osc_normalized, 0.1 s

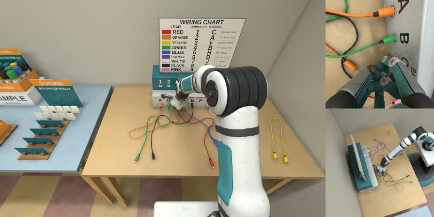R 694 95 884, 34 3 -94, 39 -92 11, 15, tips 0 24 107, 10 -5 146, 5 10 146, 5 -9 126, 23 9 80. Base. Head 0 45. Camera 24 187 1557, 71 0 -71, 0 -100 0

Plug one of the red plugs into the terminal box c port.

[0.000, 0.000, 0.000, 0.000, 0.000, 0.000, 0.67, 0.000, 0.000, 0.000, 0.018, 0.008, 0.007, 0.019, -0.003, 0.003, 0.000, 0.000, 0.000, 0.000, 0.000, 0.000, 0.000, 0.000, 0.000, 0.000, 0.000]
